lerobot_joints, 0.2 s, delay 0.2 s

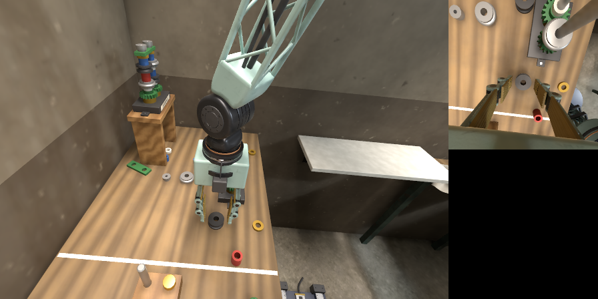R joints -27 38 121 0 21 56, 608 289 44, 0 0 -100, -48 -88 0, 66. Torso joints 143. Base. Camera 301 462 566, 68 -39 -62, -44 -89 8
{"j1.pos": -26.6, "j2.pos": 38.0, "j3.pos": 121.0, "j4.pos": -0.4, "j5.pos": 21.1, "j6.pos": 55.7, "grip.pos": 38, "t1.pos": 142.7, "forward.pos": 0.0, "left.pos": 0.0, "turn_left.pos": 0.0}

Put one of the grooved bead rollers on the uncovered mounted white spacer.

{"j1.pos": -26.6, "j2.pos": 39.5, "j3.pos": 121.3, "j4.pos": -0.4, "j5.pos": 19.2, "j6.pos": 55.7, "grip.pos": 38, "t1.pos": 142.8, "forward.pos": 0.0, "left.pos": 0.1, "turn_left.pos": 0.0}
